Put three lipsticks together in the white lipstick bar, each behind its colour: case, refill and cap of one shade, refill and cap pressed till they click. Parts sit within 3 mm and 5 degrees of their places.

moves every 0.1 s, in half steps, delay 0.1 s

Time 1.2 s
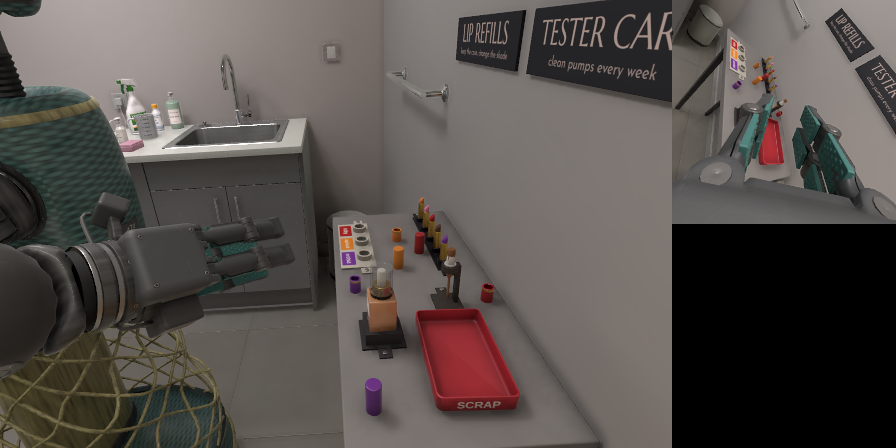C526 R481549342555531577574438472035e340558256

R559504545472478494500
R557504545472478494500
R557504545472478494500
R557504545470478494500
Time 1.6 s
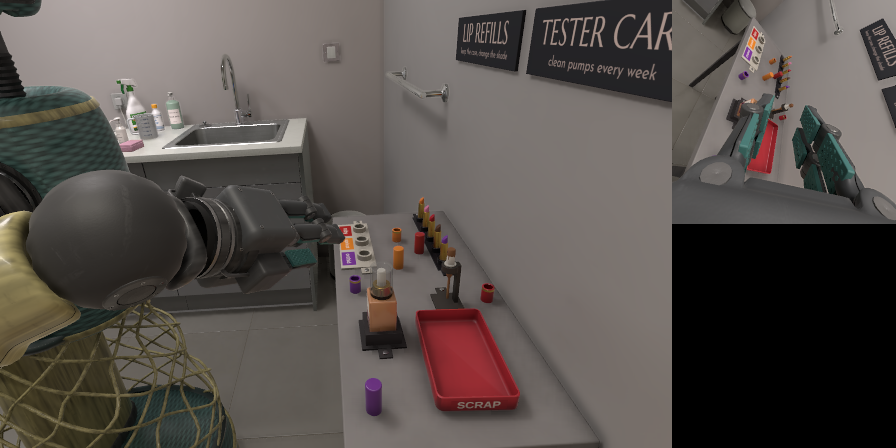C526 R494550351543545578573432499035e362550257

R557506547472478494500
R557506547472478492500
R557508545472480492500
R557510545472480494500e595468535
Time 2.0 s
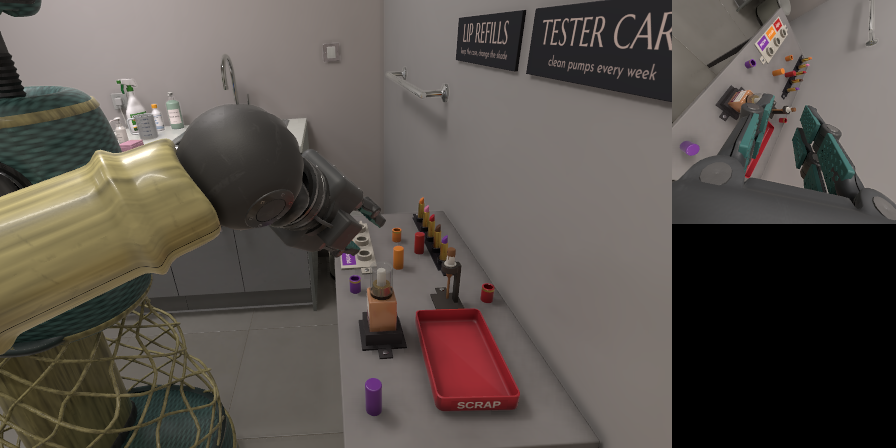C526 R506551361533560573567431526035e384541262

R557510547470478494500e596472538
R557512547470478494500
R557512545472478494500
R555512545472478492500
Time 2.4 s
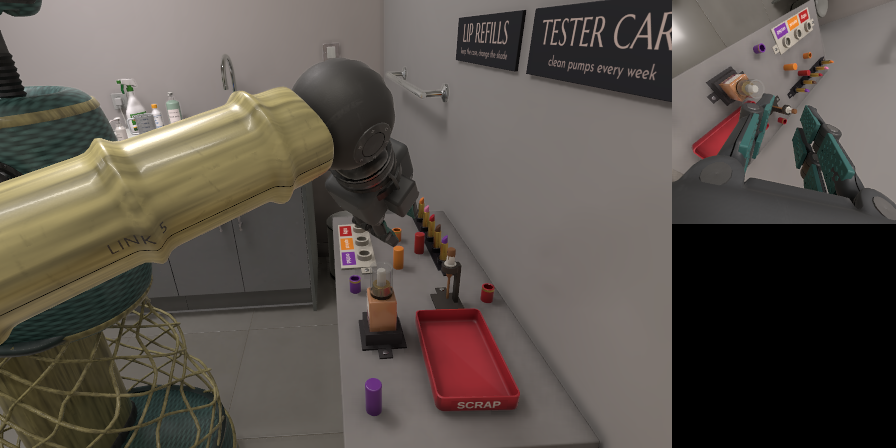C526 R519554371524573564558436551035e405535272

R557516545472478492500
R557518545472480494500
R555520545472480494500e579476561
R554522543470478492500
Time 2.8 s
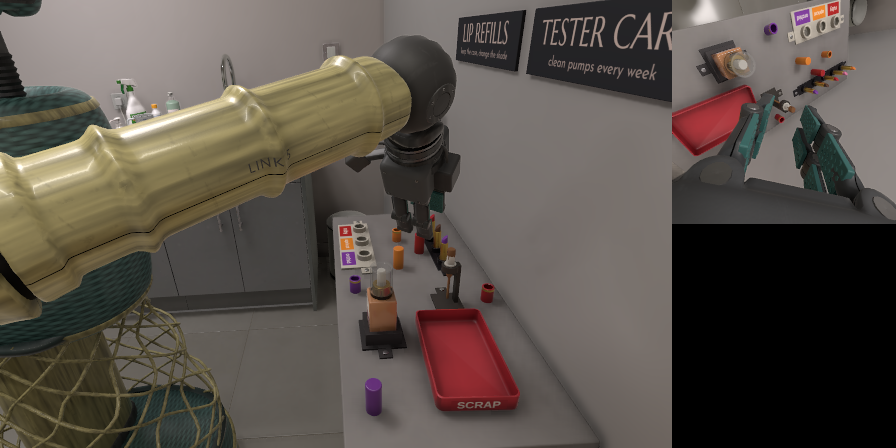C526 R531558380518584551545447572035e422528284

R554524542470478492500
R552526542472478492500
R550530542472478492500
R550534540472478494500e562488570
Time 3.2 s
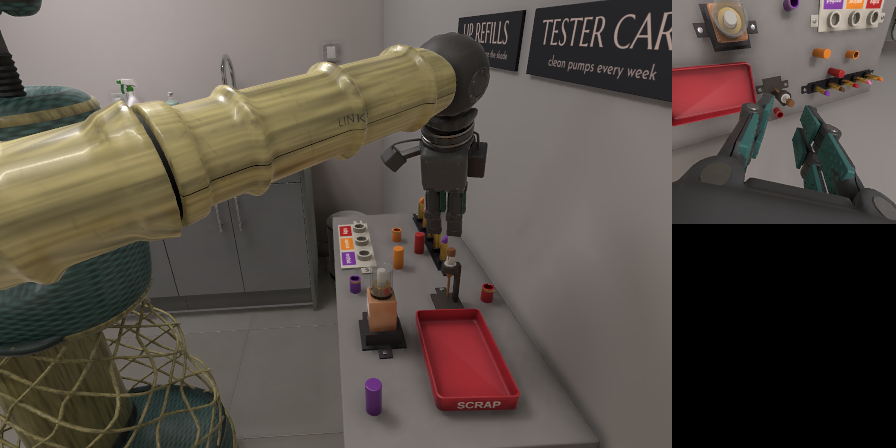C526 R543564389516593534528462588035e437523299

R549538538472478494500e558494569
R548542535472478492500e551494567
R544546531470478492500e547494568
R541552530470478492500e545498566
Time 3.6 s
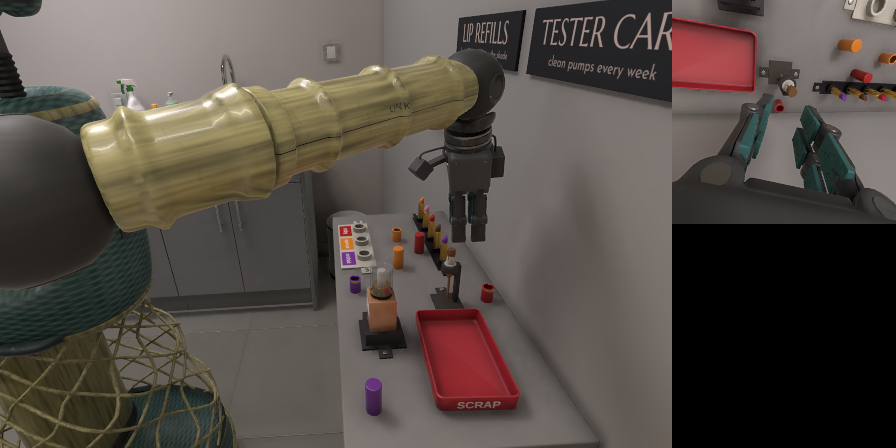C526 R553573397515597517511482598035e449521314

R538562526474480493500e539506557
R533570519478482494500e533510548
R523564511485488495500e526516533
R514544507491494496500e514516515
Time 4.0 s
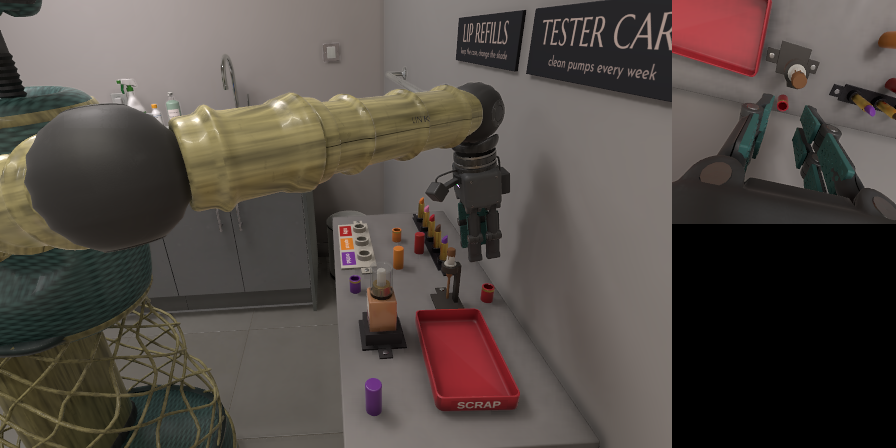C526 R561587402518598503498498600035e456524325

R507526503495496497500
R502514500
R500506500
hold
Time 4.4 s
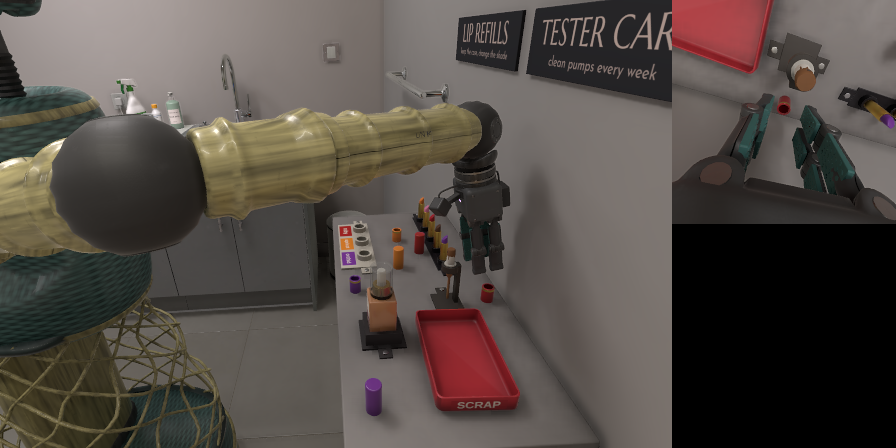C526 R562591402519598501496500600035e457525326

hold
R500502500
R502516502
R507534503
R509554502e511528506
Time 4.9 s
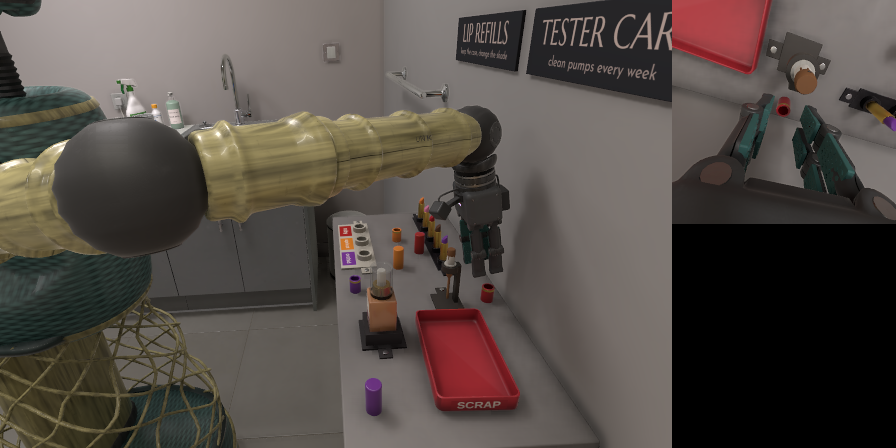C526 R562595402519598501496500600035e458527327

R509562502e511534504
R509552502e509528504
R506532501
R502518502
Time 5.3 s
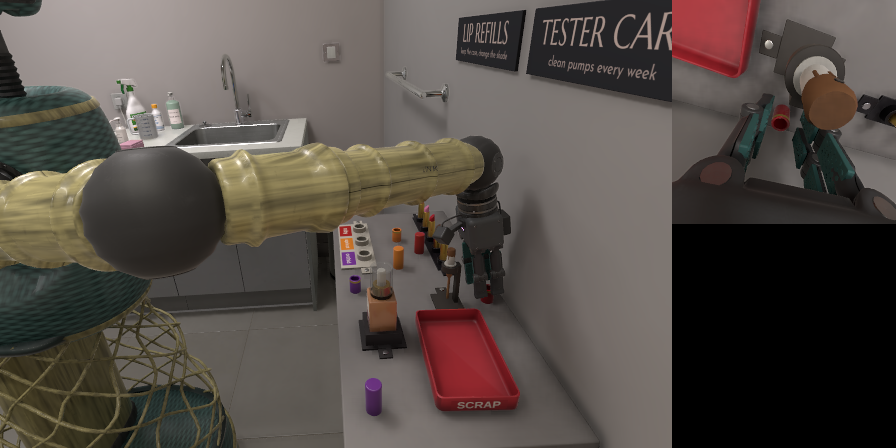C526 R564606402519598501496500600035e460532328

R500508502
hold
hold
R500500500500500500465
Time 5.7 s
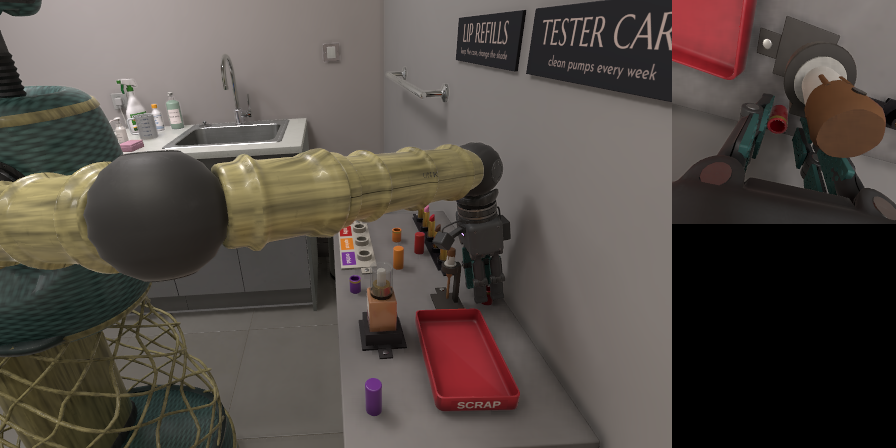C526 R564607402519598501496500600035e460533328

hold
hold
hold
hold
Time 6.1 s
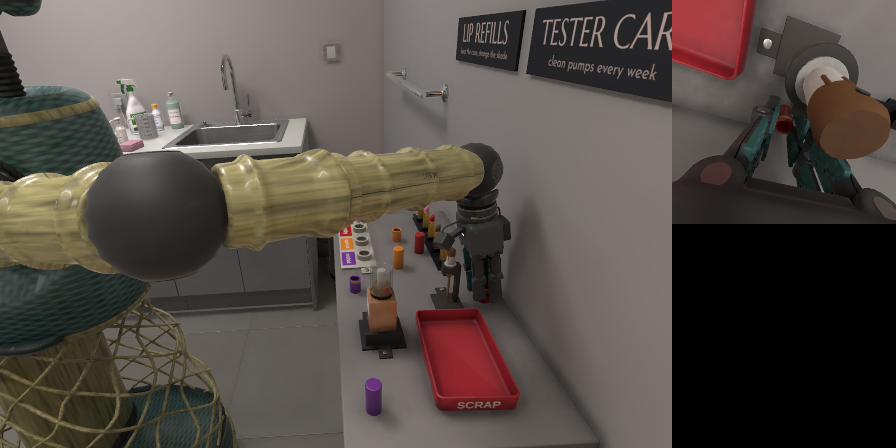C526 R564607402519598501496500600019e460533328

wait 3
R498478500
R494454501
R490422502e489466496
R486404503500498500500e487462495
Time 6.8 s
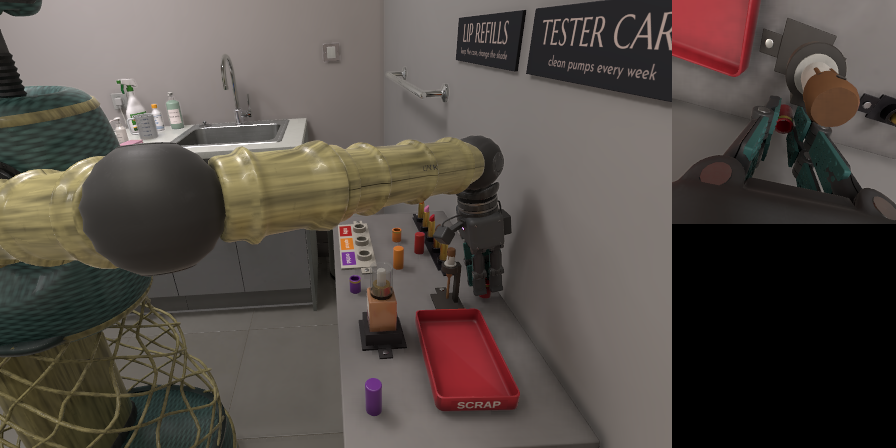C526 R564600402519598501496500600019e459528327

R484404510500490500500e487460497
R476418520500478502500e487466497
R468436533500470502500e491476498
R464452543500464500500e494482499
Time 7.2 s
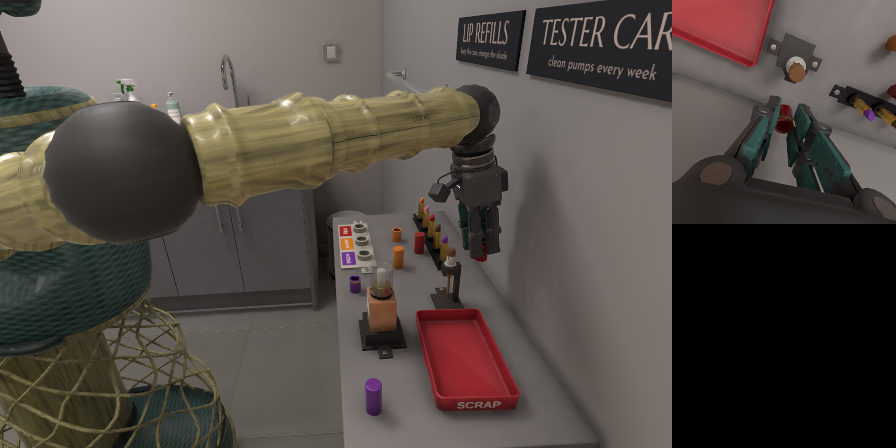C526 R559581406519598503485500599019e456521326

R462464551500462500500e497486503
R459474556500462502500e501492506
R459482558500462502500e504496507
R458488560500462500500e504500507
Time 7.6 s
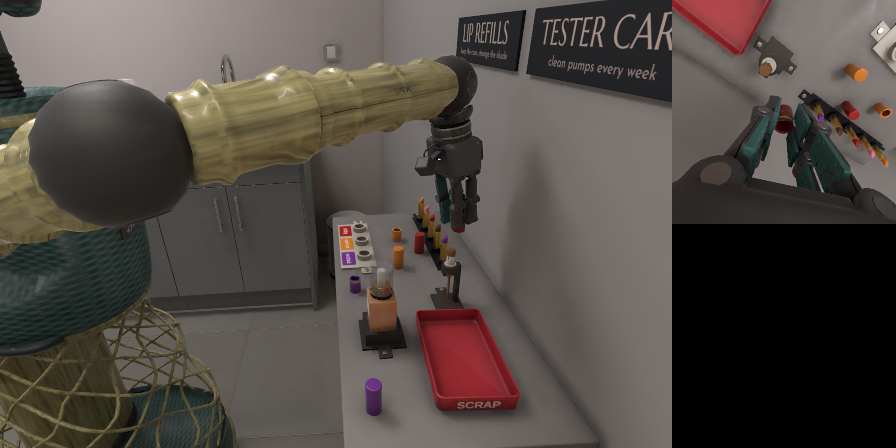C526 R551574417517598508458500591019e456518327

R458494560500462500500e506502511
R458496562500462502500e507502515
R458498562500462502500e510504516
R459502564502462500500e512510516
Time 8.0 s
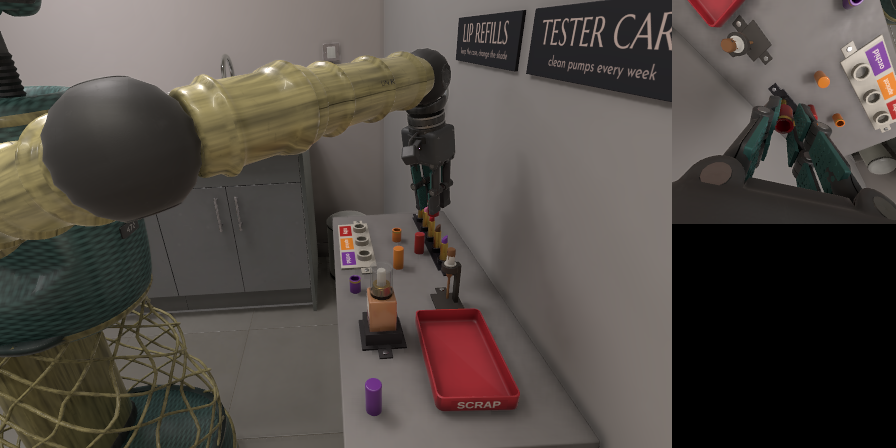C526 R541572430514598512434500575019e457519330

R458502562502462500500e512508518
R458504560500464502500e513508522
R460506562500464502500e514508526
R461510564500462500500e517510529
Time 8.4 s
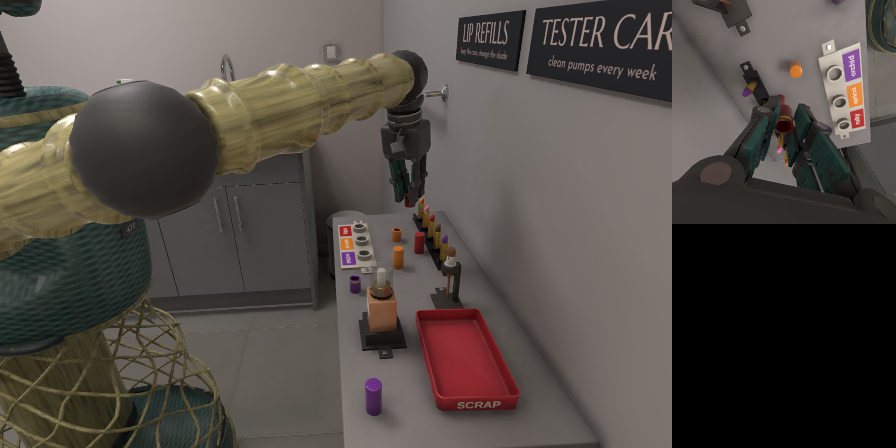C526 R532573443510598516415500553019e460520335

R460512562500462500500e516512527
R458512560500462502500e517514529
R460516560502462502500e517516529
R462520559502462500500e517518533
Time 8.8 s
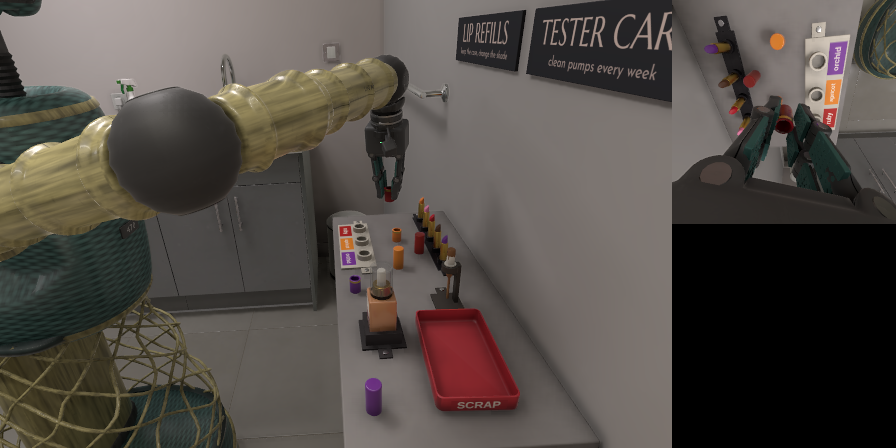C526 R524576457505598518404500527019e464523341

R462526559500462500500e518520535
R461530557500462500500e518522537
R465536555500462502500e518526535
R467544548500462502500e517530531
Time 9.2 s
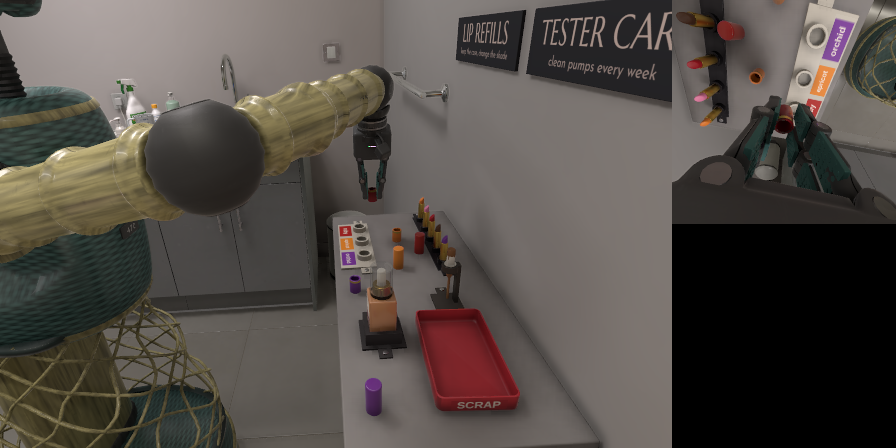C526 R515582469500598519400500498019e468528349

R474556540502466500500e516536527
R479564533502470500500e515542523
R486556519500478500500e512538516
R494538510500488500500
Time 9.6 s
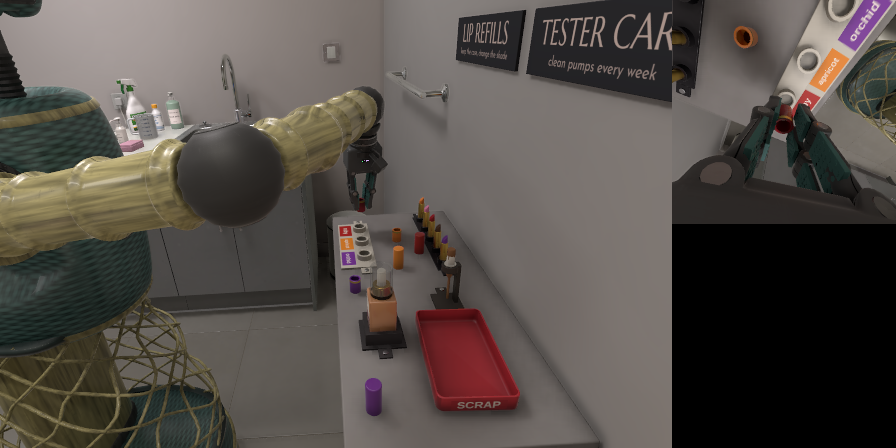C526 R510594478495598518404500474019e471536355

R497522503
R498510500
R500504500
hold
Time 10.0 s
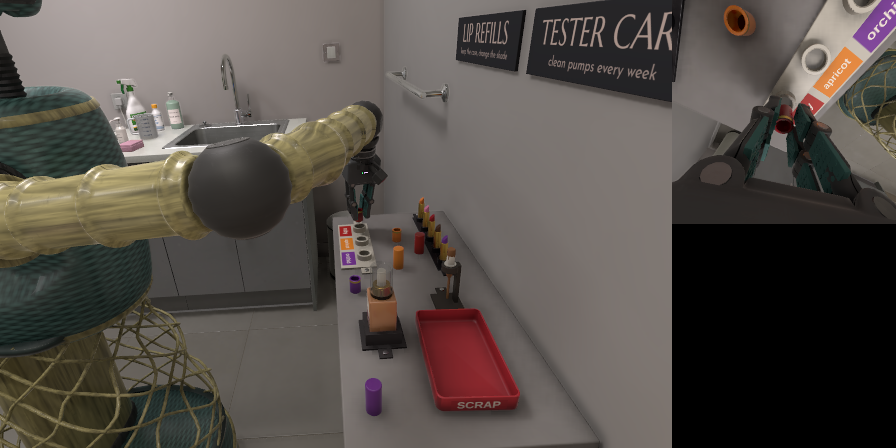C526 R509599478494598518404500471019e471538355

hold
hold
R502510500
R504520499
R502522500
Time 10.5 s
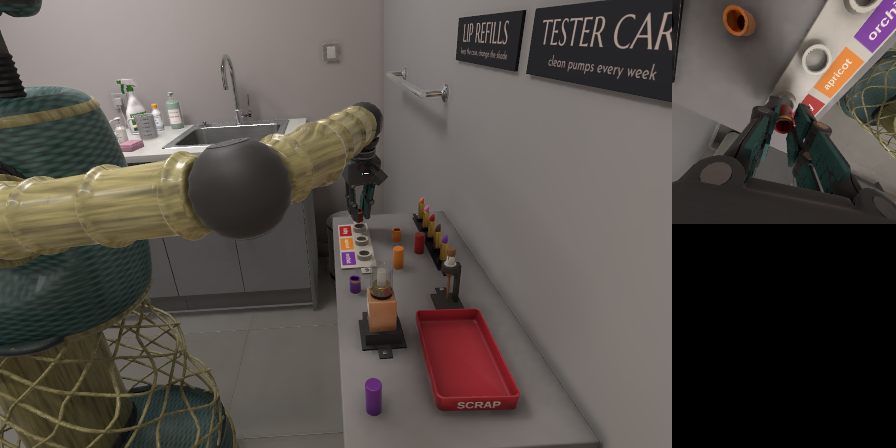C526 R510600478494598518404500471019e471538355

R500516500
R498514500e502514500
R500516500
R502518500
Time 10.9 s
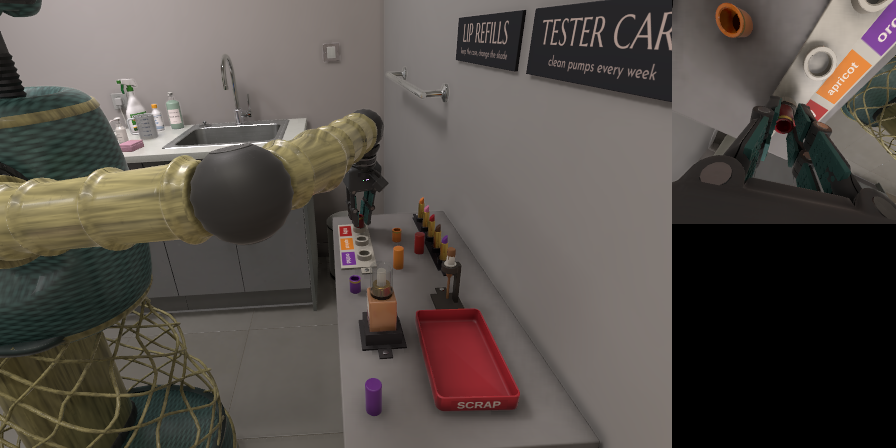C526 R510604478494598518404500471019e472541355

R500510500
hold
hold
R500502500500500500516
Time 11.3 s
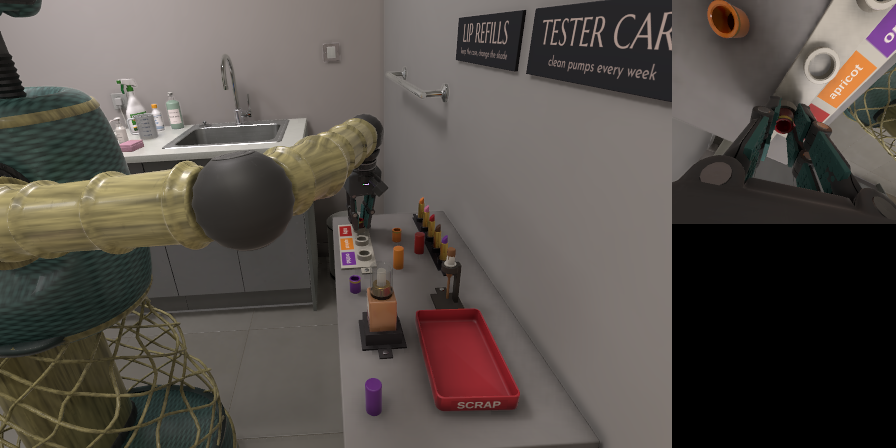C526 R510606478494598518404500471019e472541355

hold
hold
hold
hold
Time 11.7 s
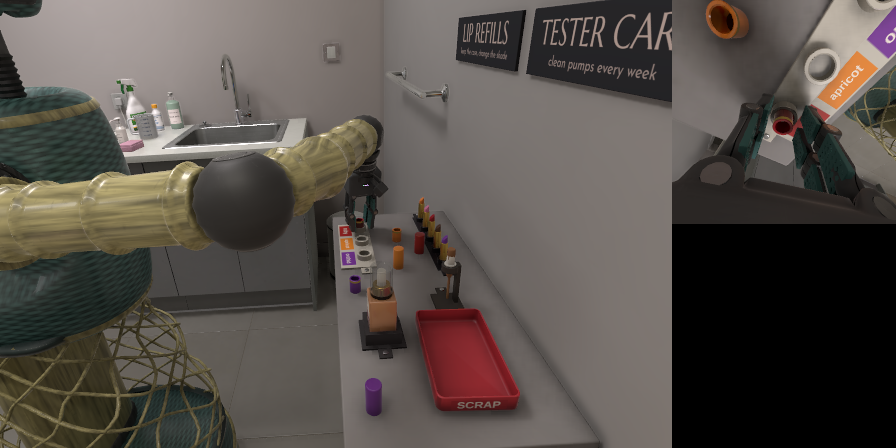C526 R510606478494598518404500471035e472541355

hold
hold
R502482500500496498500
R506466499498492498500
R515462495494482493500e500482508
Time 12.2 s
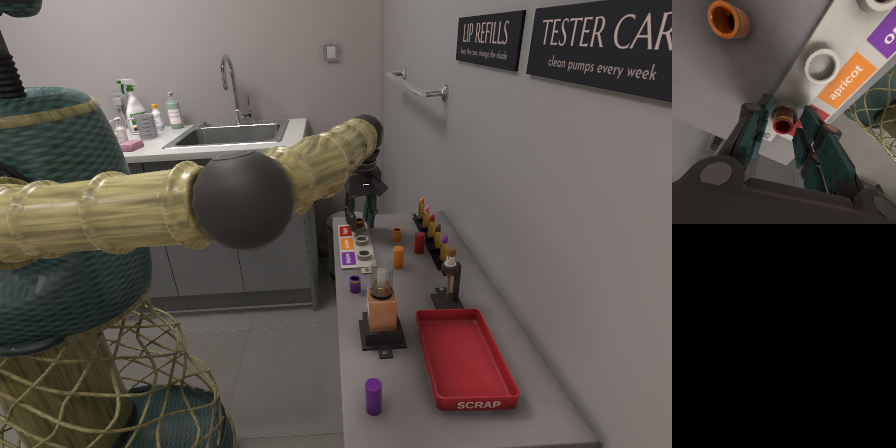C526 R510603478495598518405501469035e472539355

R525472491494472489500
R530480487493466487500
R530482489491466488500
R528484490491466486500e501488512
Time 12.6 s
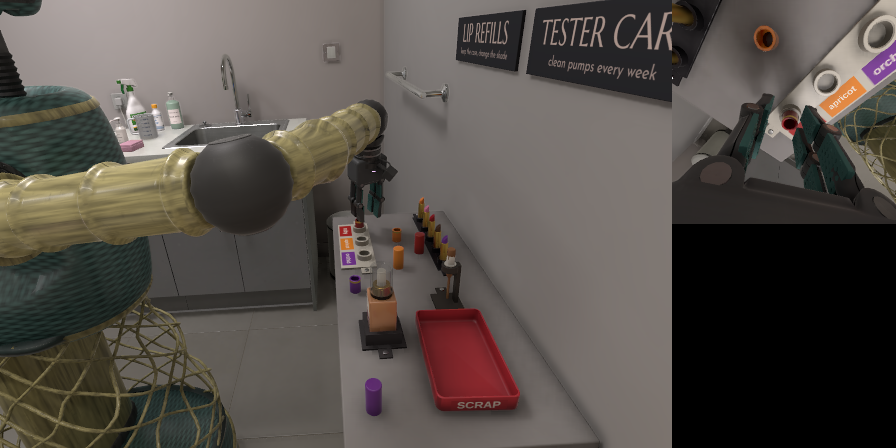C526 R516598475499599513414506449035e471535357

R528486488491466486500
R530488485493466485500
R530488487493466487500
R530488487491466488500e498490502
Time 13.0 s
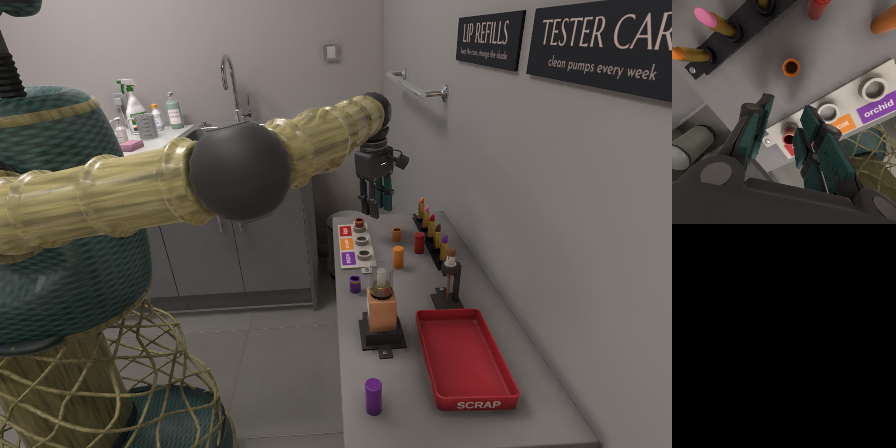C526 R522595473507599507431510429035e471532358

R530488487491466486500e498492500
R530490487493466485500e497492497
R530490487493466485500e497490497
R530490487491466486500e497490495
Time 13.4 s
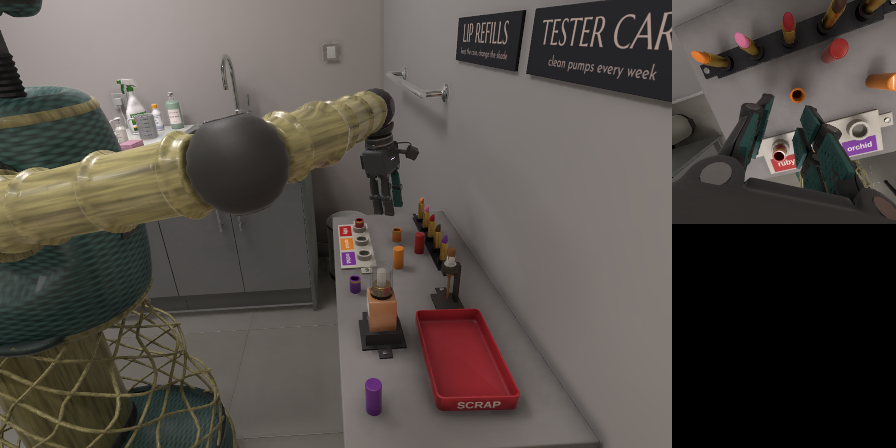C526 R529592470516599504453511413035e471531358

R530490487491466486500e496494493
R530490485493466487500
R530492485493466487500
R532490485491466486500
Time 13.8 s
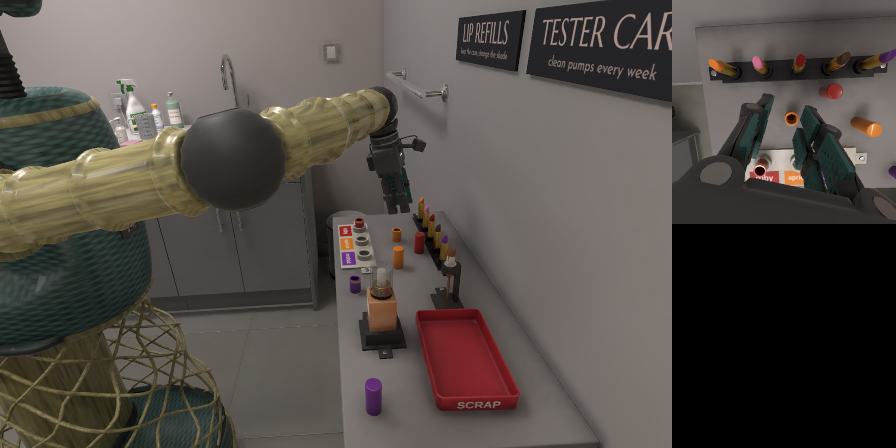C526 R535590467525597503478509403035e470529356

R530492487491466486500e497498488
R530492487493466487500e496502482
R532496487493466487500e497504484
R532496487494472489500e497504488
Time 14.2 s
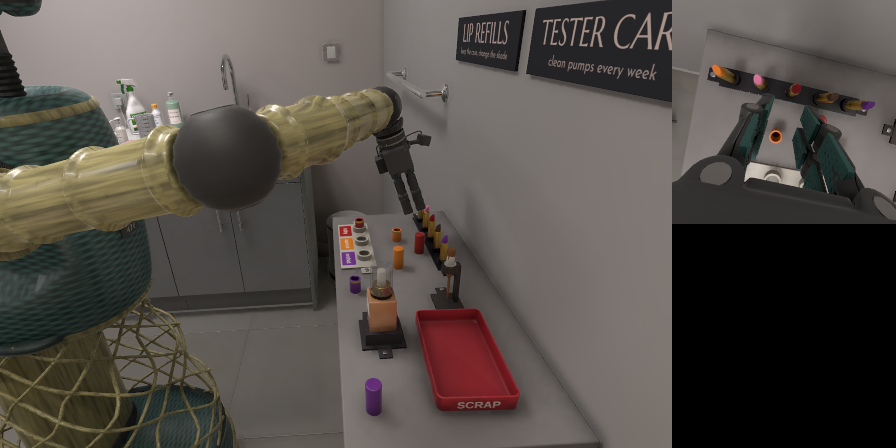C526 R542589464534594505504504400035e469529353

R527498490496480491500e497502488
R519502494497488495500e499502494
R509504496e500502498
Re500502498
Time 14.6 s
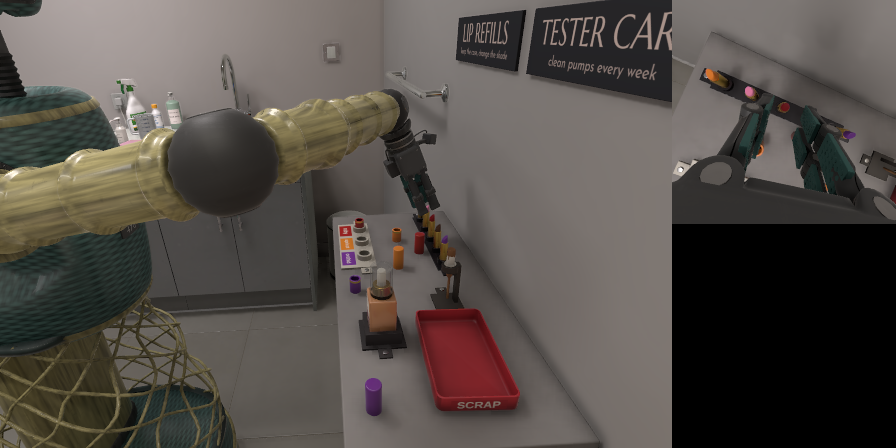C526 R548589462538592507518500402035e469529352

hold
hold
hold
R505512503
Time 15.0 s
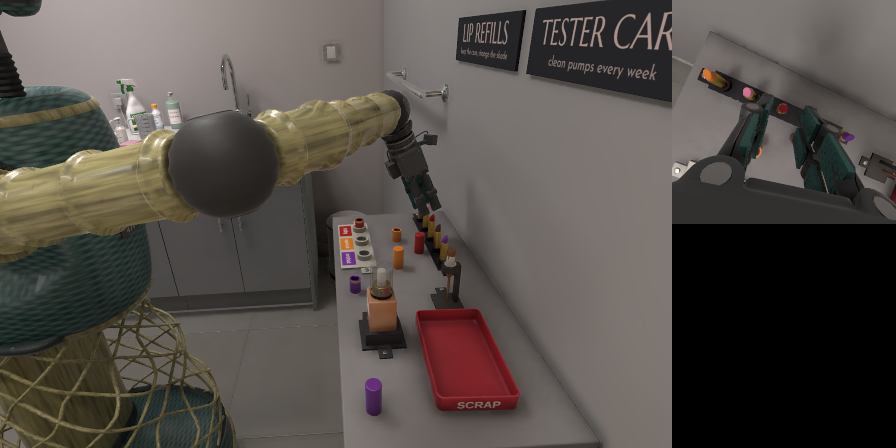C526 R548589462538592507518500402035e469529352

R509526504
R511538504e508526507
R515542501
R515540501
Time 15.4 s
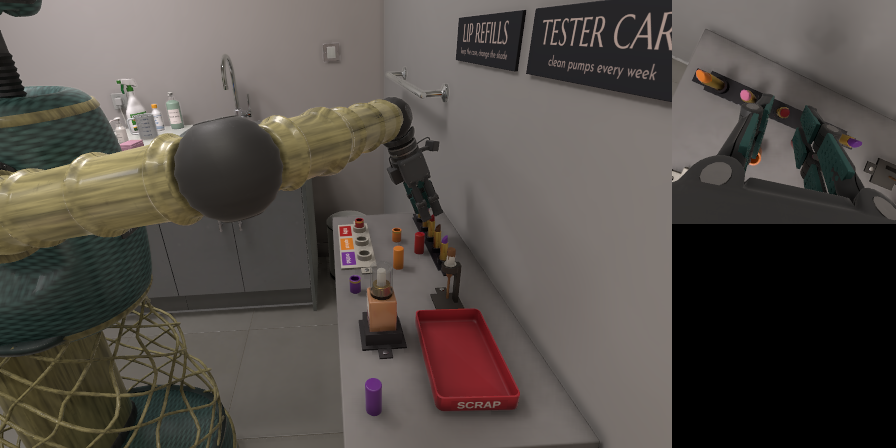C526 R550595462538592507518500402035e470534354

R511532502
R505520503
R502512502
hold
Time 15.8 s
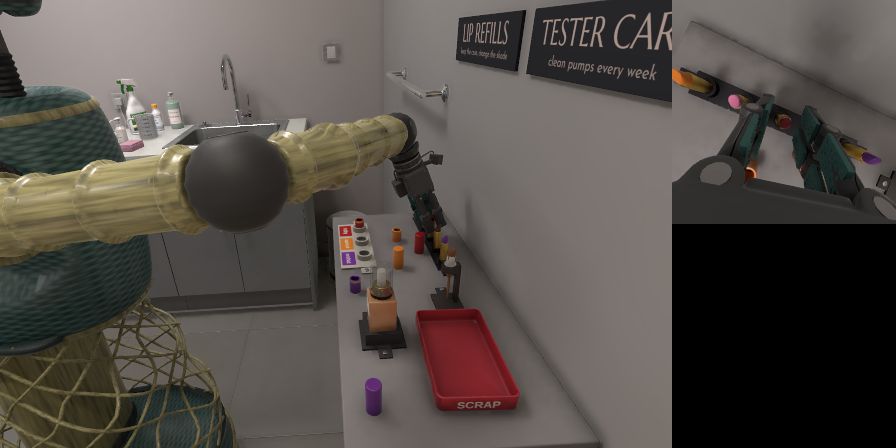C526 R552601463538592507517500402035e471536355

hold
R500500502500500500464
hold
R500500500
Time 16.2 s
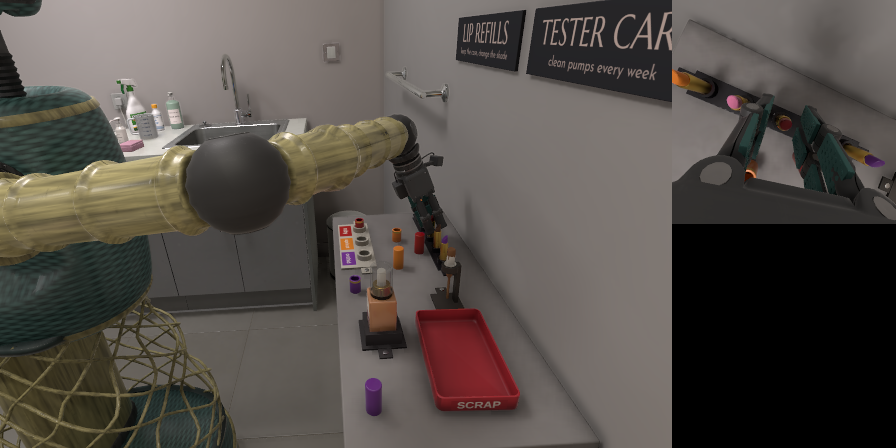C526 R552602463538592507517500402032e471536355

hold
hold
hold
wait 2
R500482500e500498500
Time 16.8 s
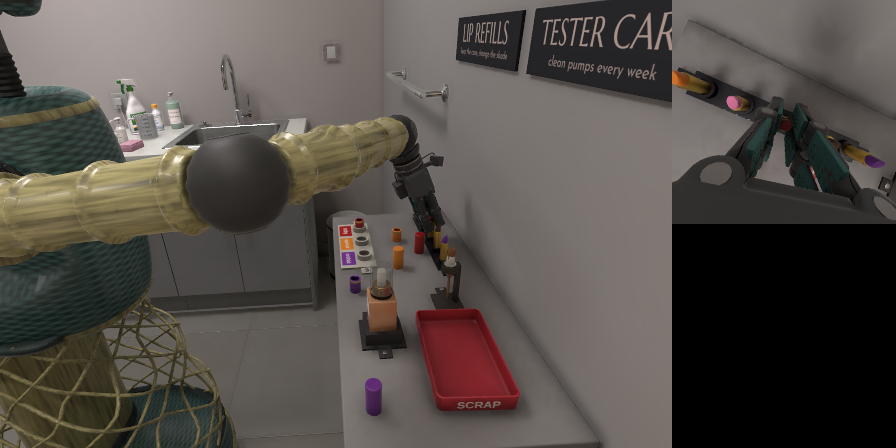C526 R552602463538592507517500402014e471536355

R495466503e498490498
R473460510e495480497
R447464520500498500500e492472493
R423470531500496500500e492472493
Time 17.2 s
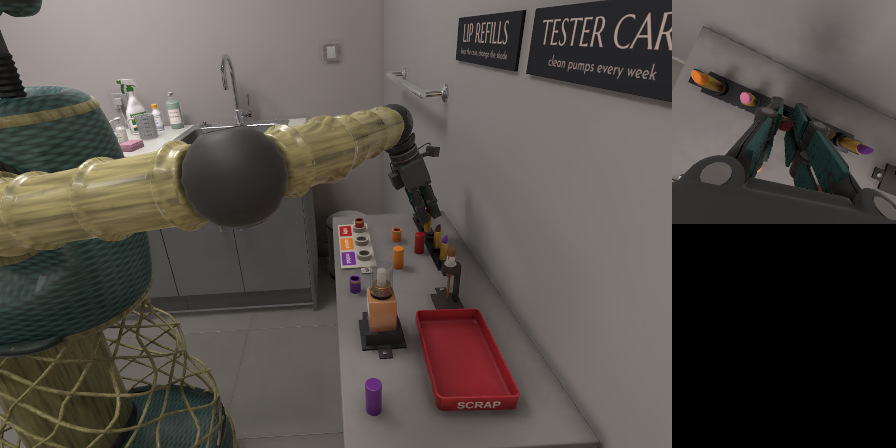C526 R546594465538592507518500402014e470532354

R406474537500496500500e493472497
R398480538e494474501
R396482539500496502500e495474505
R400490538500496502500e496478509
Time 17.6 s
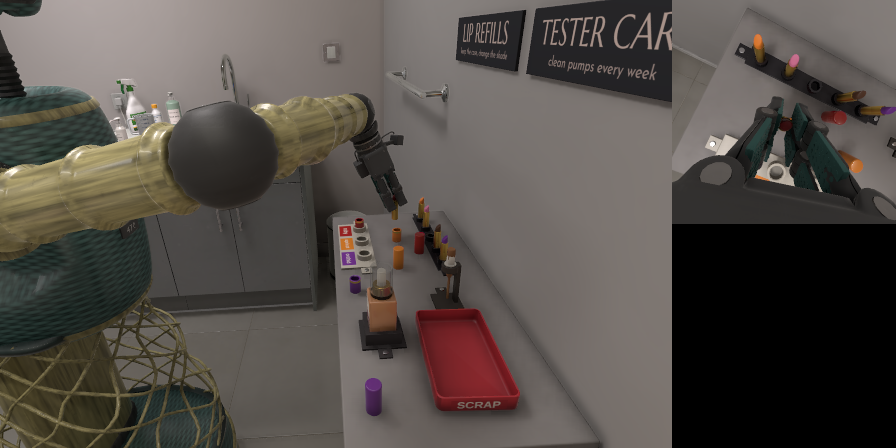C526 R525590473539592508521500402014e468526353

R409496534e499484513
R434506527500498502500e501492512
R461512517e502500510
R481514508e503506505
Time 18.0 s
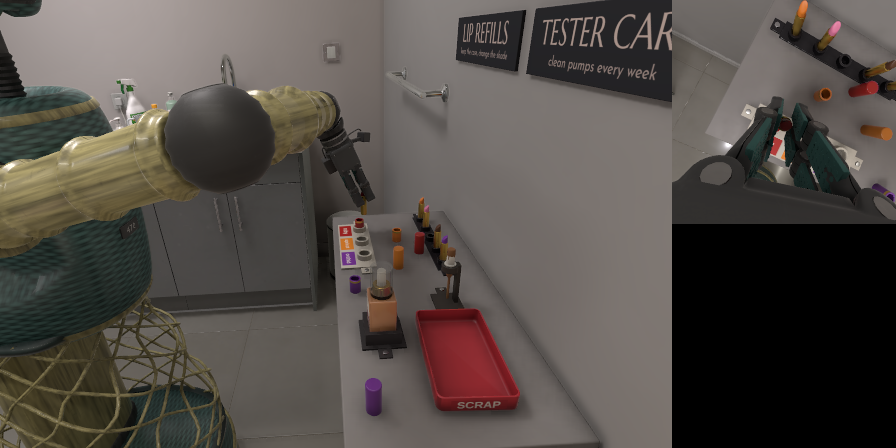C526 R510591479538592509522500402014e468524356

R493508504e503504503
R498504502e501500504
Re500502502
hold
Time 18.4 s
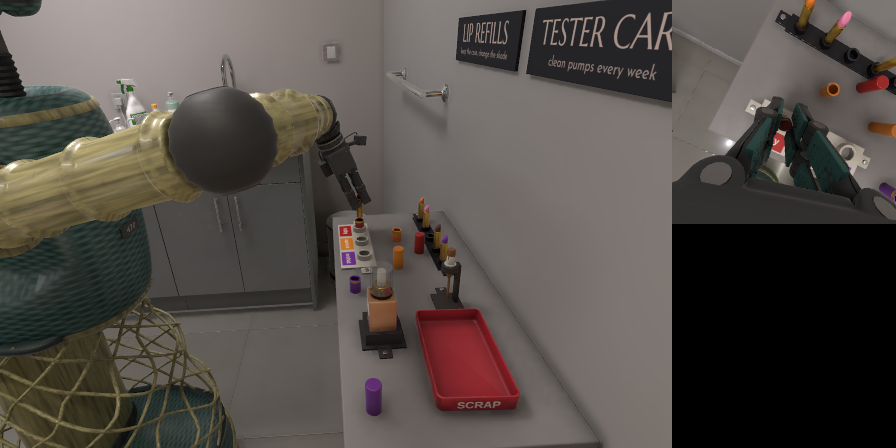C526 R509592479538592509522500403014e469524356

hold
R498502498
R498508498
R500512498
